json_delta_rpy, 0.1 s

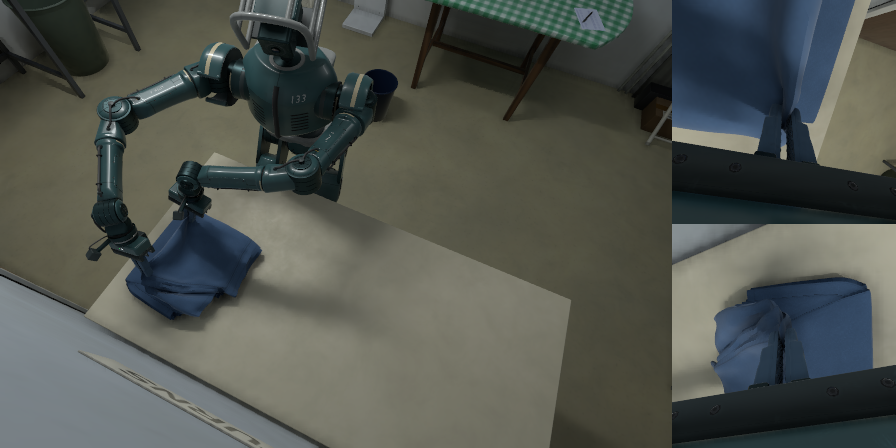R 644 -233 909, 34 25 -91, -9 -95 -29, 5. L 448 -195 908, 15 -26 -95, -16 -96 24, 8. Base. Camera 872 346 1915, -46 -9 -88, -27 96 4

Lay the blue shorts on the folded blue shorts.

{"right": {"position": {"x": -0.6, "y": -6.2, "z": -5.1}, "rotation": {"roll": 0.1, "pitch": 0.1, "yaw": 0.0}, "grip": 0.04}, "left": {"position": {"x": -1.2, "y": -6.5, "z": -5.2}, "rotation": {"roll": -0.6, "pitch": 0.0, "yaw": 0.0}, "grip": 0.06}}
